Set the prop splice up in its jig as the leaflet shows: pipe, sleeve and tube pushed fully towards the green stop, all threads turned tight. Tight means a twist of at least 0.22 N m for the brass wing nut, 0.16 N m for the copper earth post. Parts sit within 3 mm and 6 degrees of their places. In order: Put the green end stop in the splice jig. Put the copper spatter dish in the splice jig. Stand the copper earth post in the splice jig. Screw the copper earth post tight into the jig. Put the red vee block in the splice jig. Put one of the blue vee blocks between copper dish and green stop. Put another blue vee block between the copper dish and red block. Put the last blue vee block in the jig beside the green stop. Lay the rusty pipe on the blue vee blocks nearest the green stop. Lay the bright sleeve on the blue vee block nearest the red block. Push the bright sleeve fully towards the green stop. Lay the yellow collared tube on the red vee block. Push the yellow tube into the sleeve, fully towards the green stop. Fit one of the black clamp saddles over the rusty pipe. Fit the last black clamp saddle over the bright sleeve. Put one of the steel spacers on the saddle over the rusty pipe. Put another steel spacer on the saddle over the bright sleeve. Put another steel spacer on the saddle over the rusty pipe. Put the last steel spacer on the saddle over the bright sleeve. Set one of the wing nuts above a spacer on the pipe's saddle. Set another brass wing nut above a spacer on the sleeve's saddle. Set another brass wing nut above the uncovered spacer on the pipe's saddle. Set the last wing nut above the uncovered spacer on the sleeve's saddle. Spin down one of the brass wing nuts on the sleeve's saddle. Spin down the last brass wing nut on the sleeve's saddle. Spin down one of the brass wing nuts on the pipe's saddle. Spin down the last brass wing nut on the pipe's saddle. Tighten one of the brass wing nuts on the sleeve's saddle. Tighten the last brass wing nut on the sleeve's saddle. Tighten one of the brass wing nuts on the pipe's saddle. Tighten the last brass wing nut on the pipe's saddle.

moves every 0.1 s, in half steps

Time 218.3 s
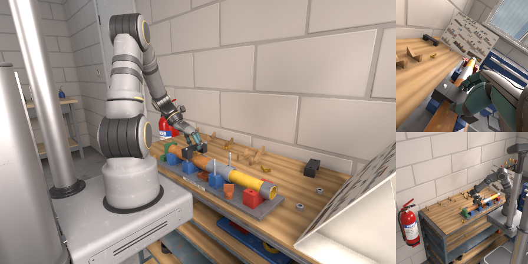C516 R496571444523596514565496424030t512518604i517561605m504561605e459475397

R502528500t503521494
R502522500t502516497i500489498m500493498
R502514500t501506499i500496499m500498499
Rt499500500i500501500m500501500
Rt499499500i500501500m500501500
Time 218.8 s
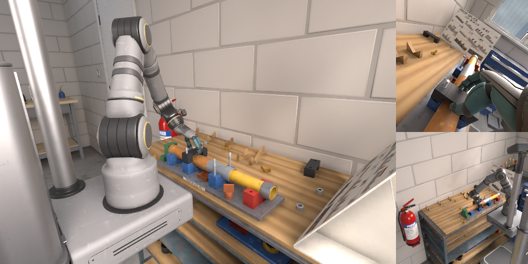C516 R496574444522597514565496424033t513517604i518562605m504563605e460476400

Rt499498500i500502500m500502500
Rt499497500i500502500m500502500
Rt499494500i500504500m500505500
Rt500493500i500503500m500505500
Rm500505500
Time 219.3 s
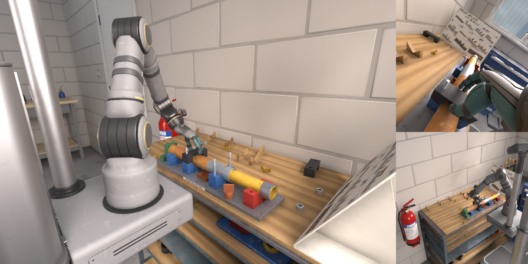C516 R496574444522597514565496424039t513515604i518566605m504567605e460476400

Rt499494501
Rt499494501
hold
Rm500498500
Rm500497500
Rt498494500
hold
